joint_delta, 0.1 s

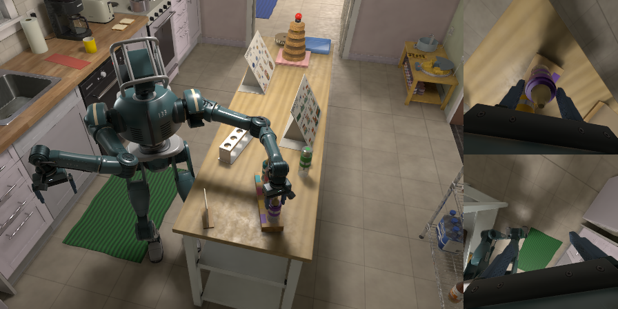R joints 85 -24 63 116 83 114 78, 350 -395 254, 0 -1 -100, 16 -99 1, 110. L joints 79 56 -72 67 -99 95 -167, 534 451 137, 0 0 -100, 8 -100 0, 63. Torso joints 374. Base. Camera 1414 14 1297, -71 20 -67, 27 96 0

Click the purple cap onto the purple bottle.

R499500501501501500500500 L530498506499502534499500 B500500500
